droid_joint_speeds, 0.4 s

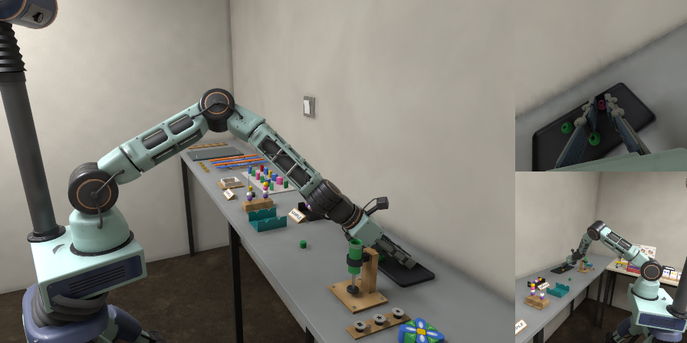R joints 10 59 -41 87 125 24 81, 659 -455 28, 63 -45 -63, -58 -82 0, 19. Torso joints 321. Base. Camera -106 -868 516, 56 77 -30, 80 -59 -3

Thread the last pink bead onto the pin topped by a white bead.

[-0.02, -0.21, 0.02, 0.06, -0.33, -0.08, 0.21, 0.90, 0.000, 0.000, 0.000, 0.000]
